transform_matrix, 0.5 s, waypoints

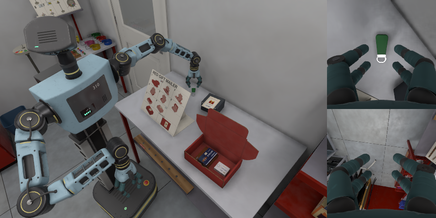R 411 -136 166, 22 -18 -96, 14 98 -15, 40, tips 18 -28 131, 19 28 131, -19 28 131, -19 -28 131. L 209 726 66, 0 0 -100, 86 51 0, 44, tips 18 30 131, 19 -30 131, -19 -30 131, -19 30 131. Base. Camera 802 -306 991, -48 53 -70, 80 60 -8
right matrix: -0.966 0.140 0.218 0.411 0.102 0.979 -0.178 -0.136 -0.238 -0.150 -0.960 0.166; gripper: 0.040; thumb: 0.018 -0.028 0.131; index: 0.019 0.028 0.131; middle: -0.019 0.028 0.131; ring: -0.019 -0.028 0.131
left matrix: -0.510 0.860 -0.003 0.209 0.860 0.510 -0.003 0.726 -0.001 -0.004 -1.000 0.066; gripper: 0.044; thumb: 0.018 0.030 0.131; index: 0.019 -0.030 0.131; middle: -0.019 -0.030 0.131; ring: -0.019 0.030 0.131
base: 0.000 0.000 0.000

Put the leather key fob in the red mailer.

right matrix: -0.966 0.140 0.216 0.411 0.102 0.979 -0.177 -0.136 -0.236 -0.149 -0.960 0.166; index: 0.019 0.028 0.132
left matrix: -0.502 0.865 0.000 0.210 0.865 0.502 0.004 0.726 0.003 0.002 -1.000 0.011; gripper: 0.042; index: 0.019 -0.029 0.130; ring: -0.019 0.029 0.131
